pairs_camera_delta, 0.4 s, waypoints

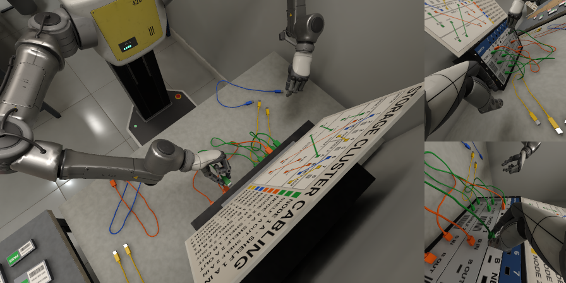R 41 120 725, 51 74 43, 75 -63 20, 5, tips 16 35 135, 18 63 137, 7 49 68, -12 47 60. L 305 -205 889, -7 59 81, 11 -80 59, 11, tips 15 -31 134, 16 -70 135, 7 -47 80, -11 -43 71. Base. Camera 941, -1 -38 -93

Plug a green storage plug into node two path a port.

R: position x=+6 y=+4 z=-2 rotation rx=+3.2 ry=-0.4 rz=+0.7 grip=-5 thumb thumb_x=+3 thumb_y=+20 thumb_z=-6 index index_x=+2 index_y=-20 index_z=-7 middle middle_x=+0 middle_y=+0 middle_z=+0 ring ring_x=+0 ring_y=+0 ring_z=+0 | L: position x=+0 y=+0 z=+0 grip=+1 thumb thumb_x=+0 thumb_y=+0 thumb_z=+0 index index_x=+0 index_y=+0 index_z=+1 middle middle_x=+0 middle_y=+0 middle_z=-1 ring ring_x=+0 ring_y=+0 ring_z=-1 | base forward=+0 left=+0 turn_left=+0.0
